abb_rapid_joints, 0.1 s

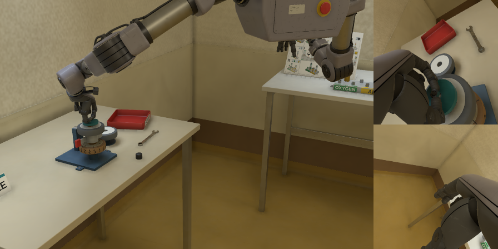R joints 15 17 115 15 -92 7, 522 -339 325, 0 0 -100, 100 0 0, 96, tips 15 -12 123, 26 105 124, 5 106 125, -16 106 122, -40 102 103. L joints -15 61 86 88 -43 -43, 388 569 160, -1 0 -100, -91 42 0, 1, tips 16 -34 108, 22 -57 109, 5 -43 70, -11 -40 62, -27 -37 56. Torso joints 653. Base. Camera -1124 726 737, 88 -31 -37, -34 -94 0
T_ROB_R: MoveAbsJ [14.9,16.6,115.0,15.4,-92.0,6.9], vmax, fine, tool0;
T_ROB_R: g_MoveTo 96.0;
T_ROB_R: Set_thumb [15.0,-12.0,123.1];
T_ROB_R: Set_index [25.9,105.4,124.4];
T_ROB_R: Set_middle [5.0,106.3,125.3];
T_ROB_R: Set_ring [-16.1,106.2,121.7];
T_ROB_R: Set_little [-39.7,102.0,103.2];
T_ROB_L: MoveAbsJ [-15.3,61.2,85.7,87.9,-42.5,-43.3], vmax, fine, tool0;
T_ROB_L: g_MoveTo 1.2;
T_ROB_L: Set_thumb [15.8,-34.0,107.6];
T_ROB_L: Set_index [21.8,-57.0,109.2];
T_ROB_L: Set_middle [5.0,-43.3,70.0];
T_ROB_L: Set_ring [-11.4,-40.2,62.2];
T_ROB_L: Set_little [-27.0,-37.3,56.4];
Set_torso [653.1];
Set_base [0.0,0.0,0.0];

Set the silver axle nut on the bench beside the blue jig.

T_ROB_R: MoveAbsJ [14.9,16.5,115.0,15.3,-92.0,6.9], vmax, fine, tool0;
T_ROB_L: MoveAbsJ [-22.6,60.9,92.6,66.3,-32.4,-9.6], vmax, fine, tool0;
T_ROB_L: g_MoveTo 0.0;
T_ROB_L: Set_thumb [16.5,-37.4,106.4];
T_ROB_L: Set_index [21.8,-52.0,107.3];
T_ROB_L: Set_middle [5.0,-43.3,67.0];
T_ROB_L: Set_ring [-11.4,-40.2,59.5];
T_ROB_L: Set_little [-27.0,-37.3,55.0];
Set_base [-0.1,-0.1,0.0];
